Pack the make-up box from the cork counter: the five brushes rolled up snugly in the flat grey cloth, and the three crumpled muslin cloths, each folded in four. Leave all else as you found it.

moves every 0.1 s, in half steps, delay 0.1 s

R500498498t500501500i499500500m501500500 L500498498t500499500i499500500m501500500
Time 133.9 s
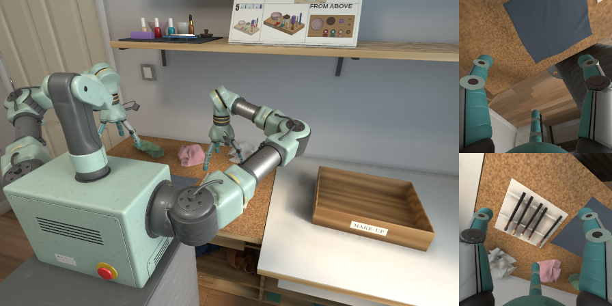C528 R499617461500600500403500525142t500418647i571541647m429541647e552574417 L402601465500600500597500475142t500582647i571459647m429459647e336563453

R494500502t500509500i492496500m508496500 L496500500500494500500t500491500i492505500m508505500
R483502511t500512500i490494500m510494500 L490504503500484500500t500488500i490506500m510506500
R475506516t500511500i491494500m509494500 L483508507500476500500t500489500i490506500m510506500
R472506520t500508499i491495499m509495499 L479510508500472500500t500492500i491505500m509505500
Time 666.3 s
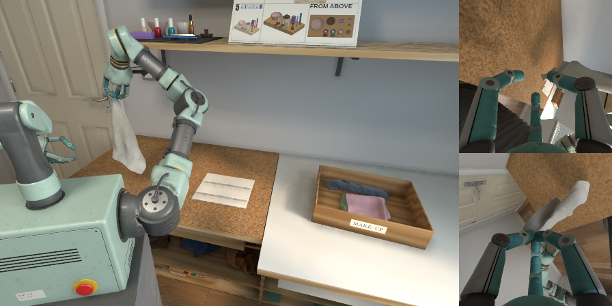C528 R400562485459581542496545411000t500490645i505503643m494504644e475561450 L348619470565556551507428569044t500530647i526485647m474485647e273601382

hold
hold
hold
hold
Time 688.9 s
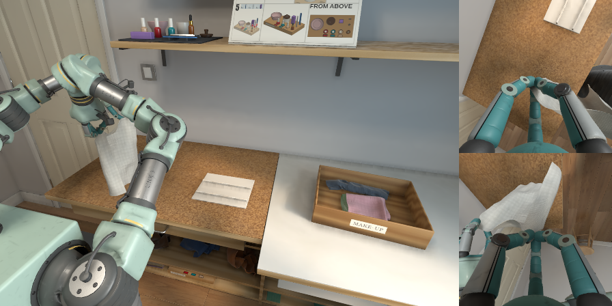C528 R394583444483588545413508452000t500490645i505503643m494505644e462566403 L407587492540589523558495418000t500504647i506496649m492494649e341560428

R492510503 L493486519520520524500
L495490512515514517500
hold
hold
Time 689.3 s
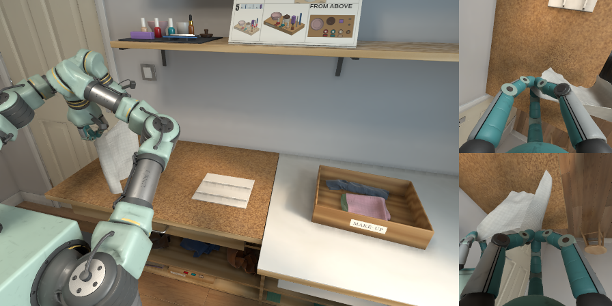C528 R392586445486588545409506458000t500490645i505503643m494505644e460566403 L405586496531590529549511413000t500504647i506496649m492494649e345558427

hold
hold
hold
R504498496 Lm518512488
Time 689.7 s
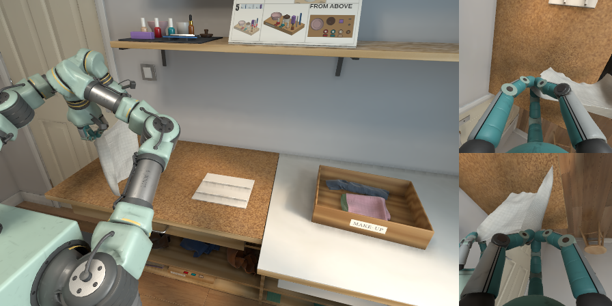C528 R392586445486588545409506458000t500490645i505503643m494505644e460566403 L405586496531590530548512413000t500504647i506496649m492494649e345558427

L504498494
hold
hold
hold
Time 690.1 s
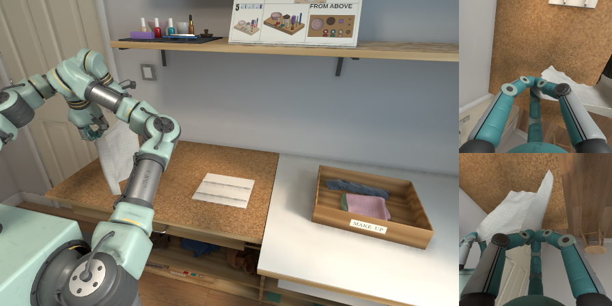C528 R392586445485588545409506458000t500490645i505503643m494505644e460567403 L405586496531590530548512413000t500504647i506496649m492494649e345558427

hold
hold
L500498496
hold
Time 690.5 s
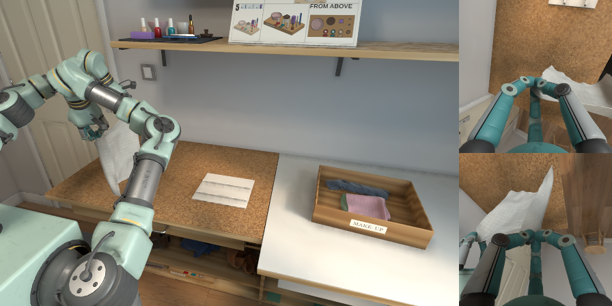C528 R392586445486588545409506458000t500490645i505503643m494505644e460567403 L405586496531590530548512413000t500504647i506496649m492494649e345558427

hold
hold
hold
hold
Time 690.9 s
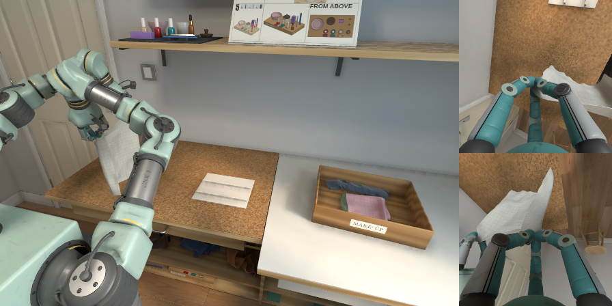C528 R392586445486588545409506458000t500490645i505503643m494505644e460567403 L405586496531590530548512413000t500504647i506496649m492495649e345558427

hold
hold
hold
hold
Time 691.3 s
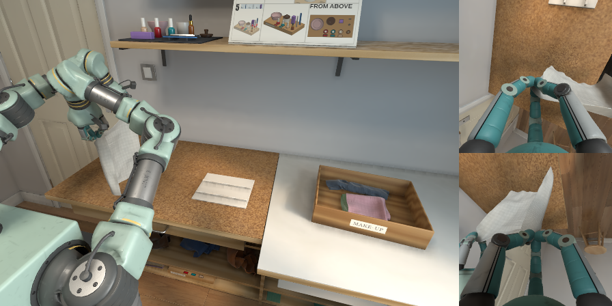C528 R392586445486588545409506458000t500490645i505503643m494505644e460567403 L405586496531590530548512413000t500504647i506496649m492495649e345558427

hold
hold
hold
hold
hold
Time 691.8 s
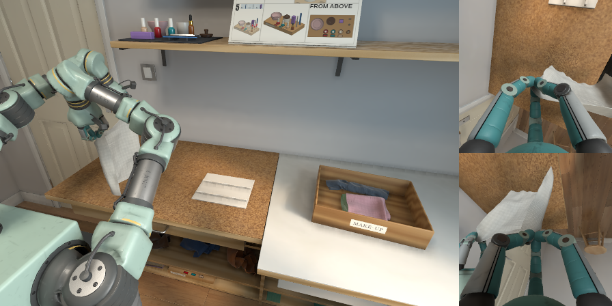C528 R392586445486588545409506458000t500490645i505503643m494505644e460567403 L405586496531590529548512413000t500504647i506496649m492495649e345558427

hold
hold
hold
hold
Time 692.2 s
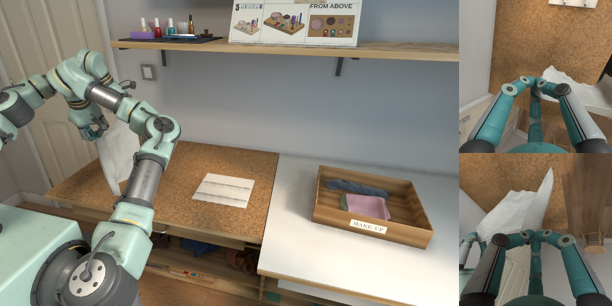C528 R392586445486588545409506458000t500490645i505503643m494505644e460567403 L405586496531590530548512413000t500504647i506495649m492495649e345558427

hold
hold
hold
hold
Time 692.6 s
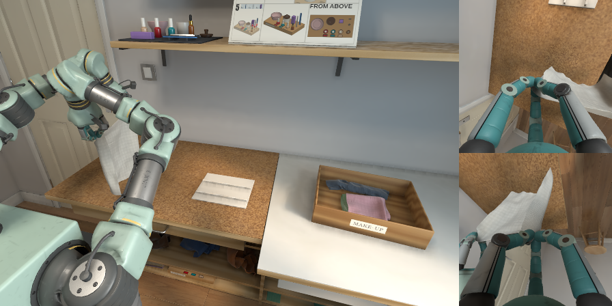C528 R392586445486588545409506458000t500490645i505503643m494505644e460567403 L405586496531590530548512413000t500504647i506495649m492496649e345558427

hold
hold
hold
hold
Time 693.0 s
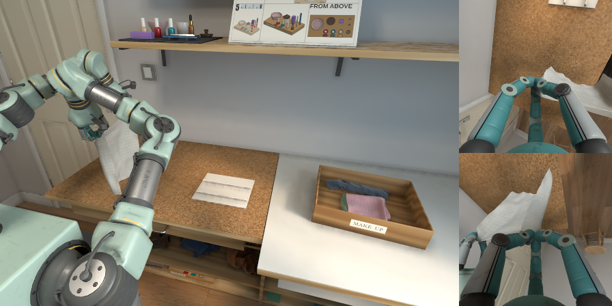C528 R392586445486588545409506458000t500490645i505503643m494505644e460567403 L405586496531590530548512413000t500504647i505495649m492496649e345558427

hold
hold
hold
hold
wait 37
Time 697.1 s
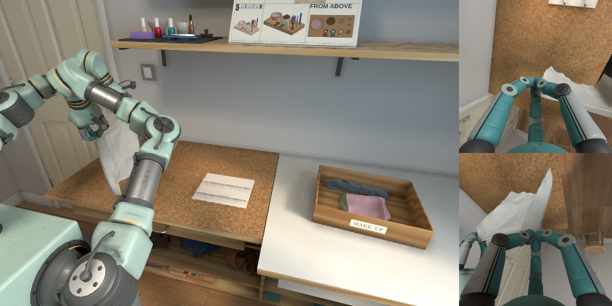C528 R392586445486588545409506458000t500490645i505503643m494505644e460567403 L405586496531590530548512413000t500504647i506495649m492496649e345558427

hold
hold
hold
hold
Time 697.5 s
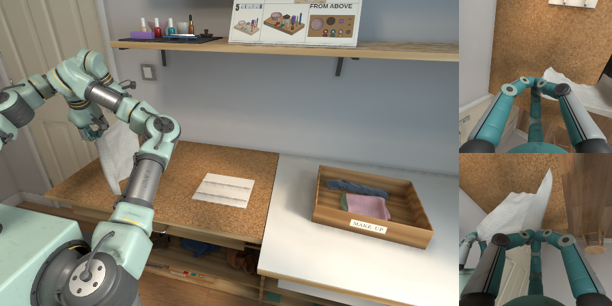C528 R392586445486588545409506458000t500490645i505503643m494505644e460567403 L405586496531590530548512413000t500504647i505495649m492496649e345558427

hold
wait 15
R502500498496512506500
R502504500491524511500e500500500 L502500498
R502506502489532515500 L502502498
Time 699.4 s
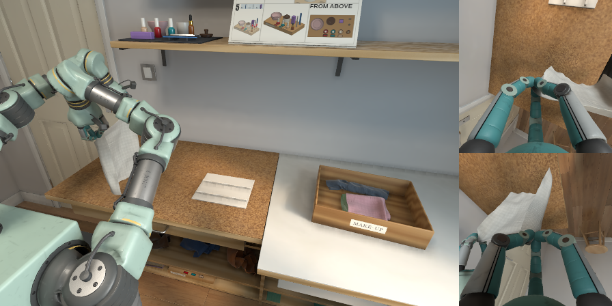C528 R392586445486589544408504461000t500490645i505503643m494505644e460567403 L405586496531590530548512413000t500504647i505495649m492496649e345558427

R504506502489534515500 L502504498
R504506502489534515500 L502504498498502502500
R502508500489534517500 L500504498
R502508500489534517500e498514506 L502504498
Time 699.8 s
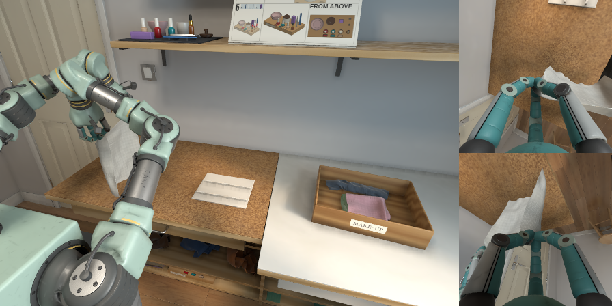C528 R393588446486590540402493481000t500490645i505503643m494505644e460567403 L405587496531591529548511413000t500504647i505495649m492496649e345558427

R504508500489534517500e502506502 L502504496
R504506500489534515500e502500500 L502504496
R504506500489534515500 L500502498
R502506502489534515500 L500502498498500500500
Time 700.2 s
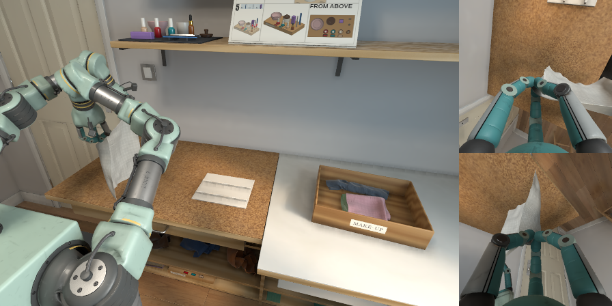C528 R393589447485592537402483502000t500490645i505503643m494505644e460568404 L405588496531591528548511413000t500504647i505495649m492496649e346559428

R502508502487534517500 L502504498
R502508502487534517500
R504508500487534517500 L502504498
R504508500489534515500 L502502498
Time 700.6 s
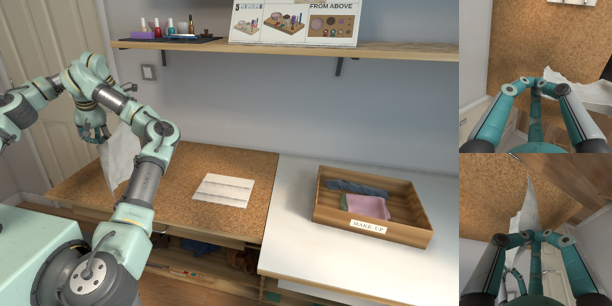C528 R393591447483593533406474524000t500490645i505503643m494505644e459570405 L405589497531591527548510413000t500504647i505495649m492496649e347559428

R502506500489534515500 L502502498
R502506500489534515500 L502502498498500500500
R502506500489532515500
R502504498493522512500 L500502496
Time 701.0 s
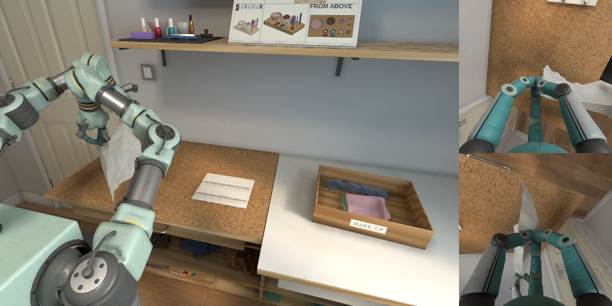C528 R393593448481593530416468545000t500490645i505503643m494505644e459573406 L405590497531591527547510413000t500504647i505495649m492496649e347560428

R502502498496512506500
hold
hold
hold
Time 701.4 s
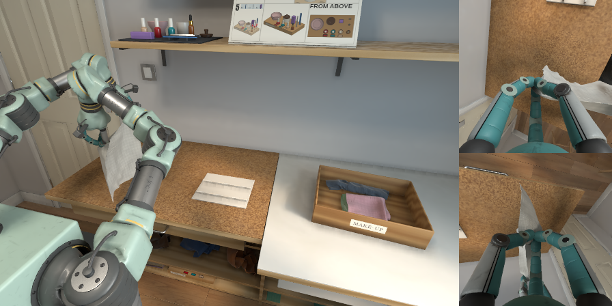C528 R393594448480594529421467552000t500490645i505503643m494505644e459575406 L405590497531591526547509412000t500504647i505495649m492496649e347560428

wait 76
R501504488 L501504488
R499512480 L499512480
R500518476498500502500 L498518474
R500518478496500502500 L500520474
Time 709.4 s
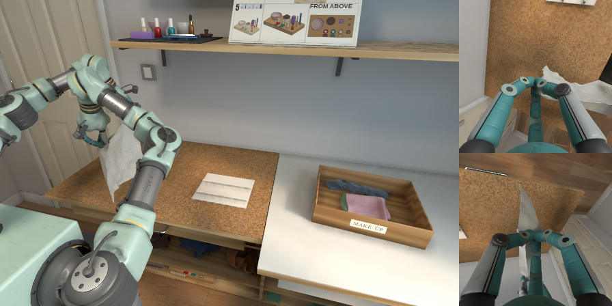C528 R393595446480594529421467552000t500490645i505503643m494505644e460577407 L405591496531591526548509413000t500504647i505495649m492496648e343561429

R503518482 L502518478
R507518484496500502500 L505518484
R511516489 L509516489
R515514491496498500500 L515516491
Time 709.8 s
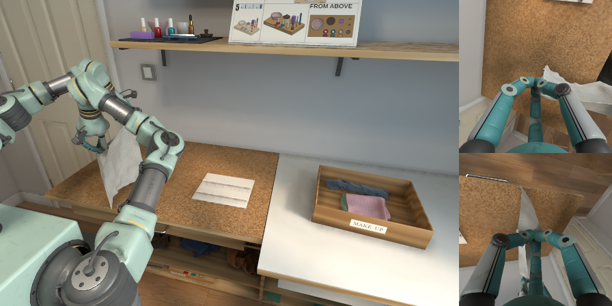C528 R393598444479594527421467552000t500490645i505503643m494505644e461579407 L405595493531591527548509413000t500504647i505495649m492496648e340562429

R519514491 L519514491
R523514492498500500500 L523514492
R527514490 L527514490
R529514490498500502500 L531516488
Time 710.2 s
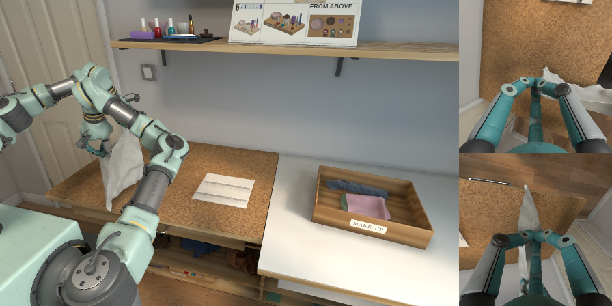C528 R396601443479594525421468552000t500490645i505503643m494505644e464582407 L408598492531591526548509413000t500504647i505495649m492496648e340563430

R533518488 L535518487
R537522489496498502500 L539520487500500502500
R543526487 L543524487498500502500
R547528487496500502500 L549526486
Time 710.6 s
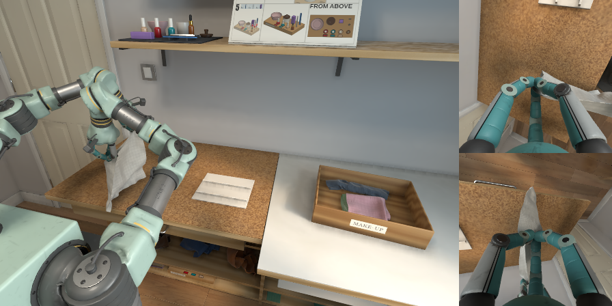C528 R401605441478595524421468553000t500490645i505503643m494505644e470585407 L413601491531591526547509412000t500504647i505495649m492496648e343565430

R549528486 L551530484498500500500
R549530486496500500500 L553530484
R551532486496496500500 L553532484498500500500
R551532488496492500500 L553532486
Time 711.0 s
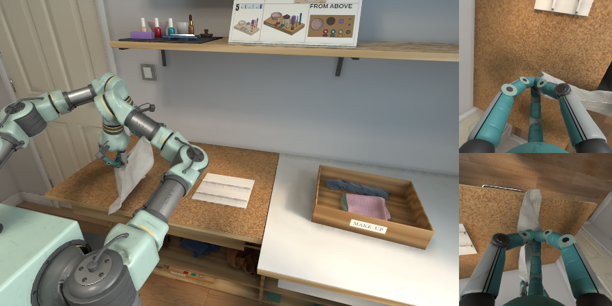C528 R409610439477595522421469553000t500490645i505503643m494505644e478591406 L422607488530592525547508412000t500504647i505495649m492496648e349567431

R551534486498490500500 L553534486496500502500
R553534486498490498500 L555536484
R553536486498492498500 L553536484496500502500
R553534486498490498500 L553536484
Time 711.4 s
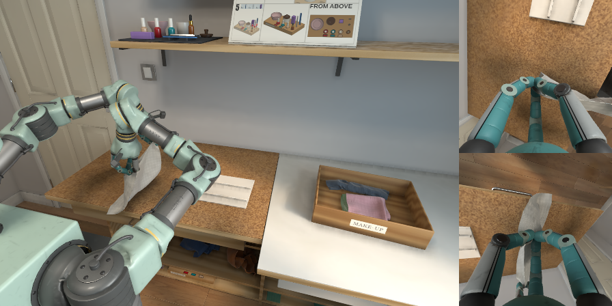C528 R418617437477595519419470550000t500490645i505503643m494505644e487596403 L432613486529593523547507412000t500504647i505495649m492496648e357570432

R553536486500490498500 L553536486498500500500
R553534486502488498500 L555534486498500500500
R555536486502488498500 L555536484
R555534486500486498500 L555536484500500502500
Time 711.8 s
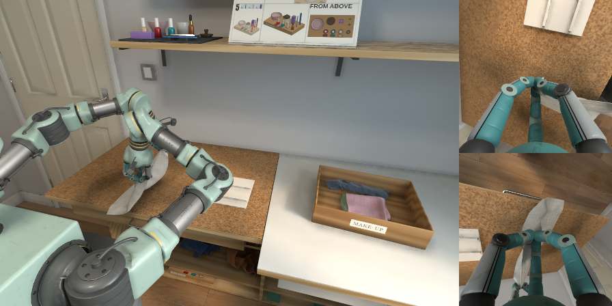C528 R429624435476596518415471544000t500490645i505503643m494505644e498603397 L443621484529593521547505412000t500504647i505495649m492496648e369575432

R549536488500486498500 L549536486500500502500
R541536489500486498500e534536474 L541536489500500502500
R533536490502488498500 L531536490498500502500
R527534492502490498500 L523536492
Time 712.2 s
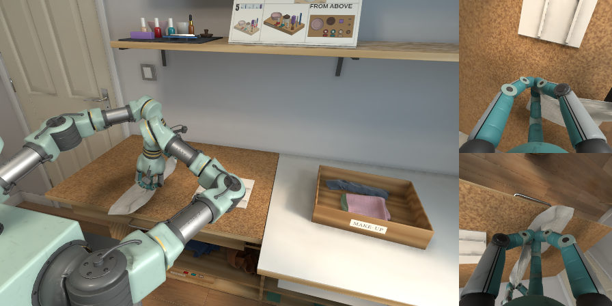C528 R437630433476596516412471537000t500490645i505503643m494505644e504607393 L451626482528594521547506412000t500504647i505495649m492496648e375578430

R521534494502490498500 L519536493
R518536495502490498500 L514536495500500502500
R514538495504488498500 L512536495
R514536495504488496500 L510538495
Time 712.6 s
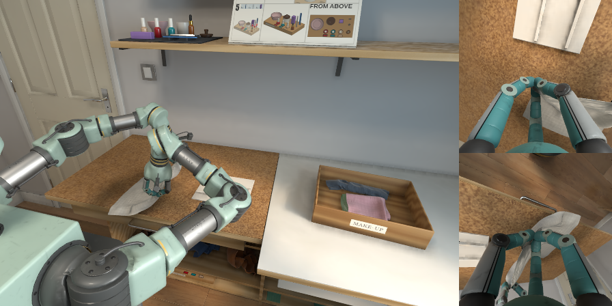C528 R442637432476596516409472531000t500490645i505503643m494505644e509613389 L455634481527594520547505412000t500504647i505495649m492496648e381584429

R510536497504488496500 L508536495500500502500
R504532498502490498500 L504536494
R502524498 L500524496
hold
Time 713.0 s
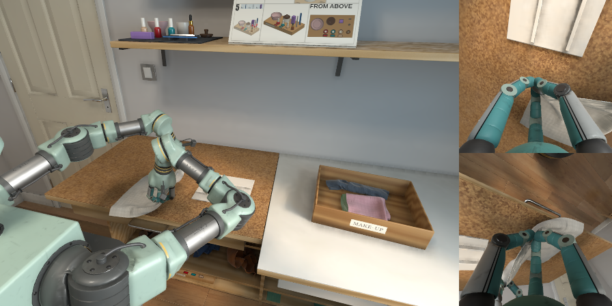C528 R444644432476596516407472524000t500490645i505503643m494505644e511617387 L457641481525595520547506412000t500504647i505495649m492496648e383587429

hold
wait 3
R496496500 L494498498
R494496500 L492496499
hold
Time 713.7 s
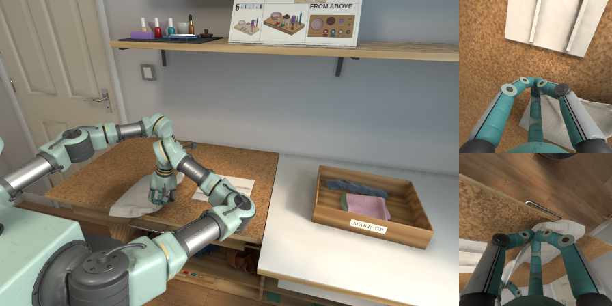C528 R444645432476596516407472523000t500490645i505503643m494505644e511617387 L457642481526595520547506412000t500504647i505495649m492496648e383587429

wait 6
L496498496
hold
hold
hold
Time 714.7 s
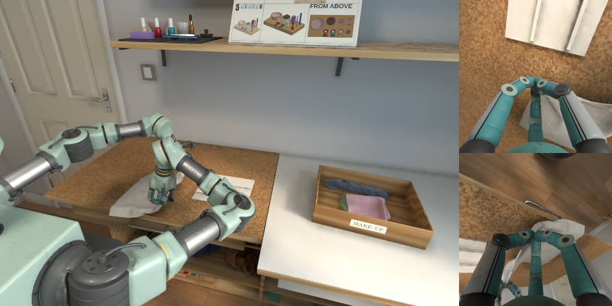C528 R444645432476596516407472523000t500490645i505503643m494505644e510617387 L456642481526595520547506412000t500504647i505495649m492496648e383587429

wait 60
R490498503500500498500 L486500501
R481500507500500496500 L475502506
R471500510 L467504512500500502500
R467500510500500496500 L463504513
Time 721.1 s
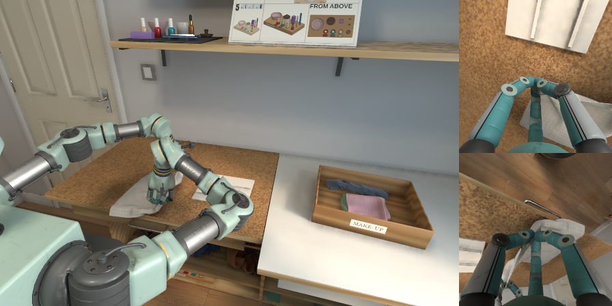C528 R442645433477596516407473523000t500490645i505503643m494505644e509617388 L454642482525595520547506412000t500504647i505495649m492496648e381587430

R465500511500500496500 L461504511
R465502511498500496500 L459506511
R459502515498500494500 L453506513502500502500
R453502515498500494500 L449508516504500502500
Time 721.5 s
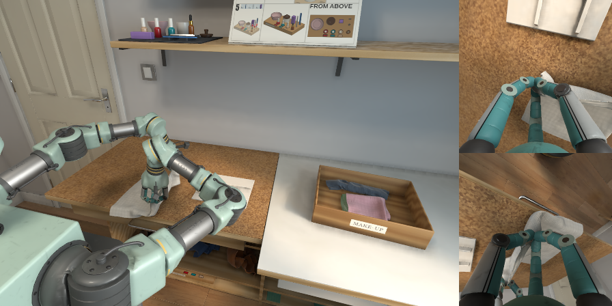C528 R437646435479596516406476524000t500490645i505503643m494505644e504616392 L448644485525595520547506412000t500504647i505495649m492496648e376588432

R449504516499500492500 L443508518
R445504518 L443508518504498500500
R445504518499500492500 L443508516504498500500
R447504518 L445508516504498500500
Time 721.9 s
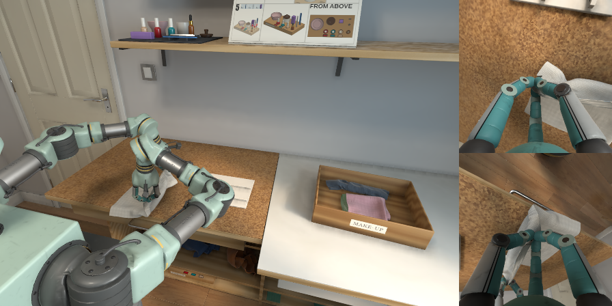C528 R427647439483598515405480524000t500490645i505503643m494505644e494614399 L437646489524595522547509412000t500504647i505495649m492496648e365588435

R453504515500500494500 L451506514504500500500
R457504513500500496500 L455506513504500500500
R461504511500500496500 L459508509504500500500
R463504511 L461508509
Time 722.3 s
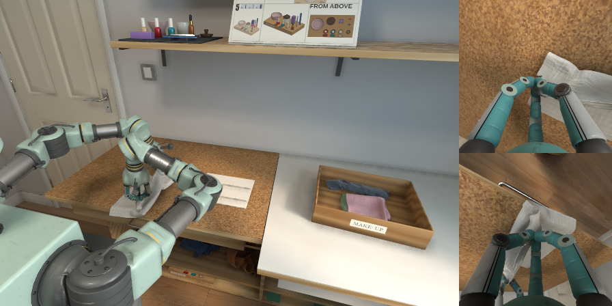C528 R420648442486598514404483524000t500490645i505503643m494505644e487612402 L430647491523594524547511413000t500504647i505495649m492496648e359588436

R465506509500500498500i493496496e467492514 L463508509502500500500
R467506510500500498500e467488514 L467506510502500498500
R469506508500500496500 L469506508504500498500
R473504506 L473506506
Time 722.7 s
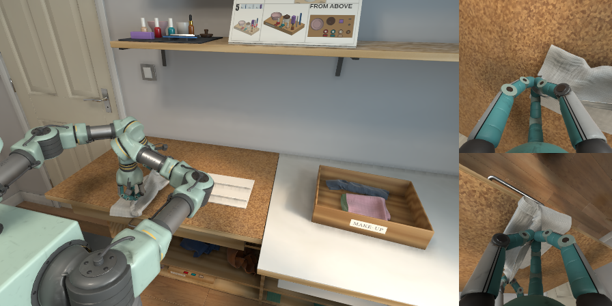C528 R414649444488598514404485524000t500490645i505503643m494505644e481611405 L424649494524594526547512413000t500504647i505495649m492496648e353589437

R482502503 L482504503
hold
hold
hold
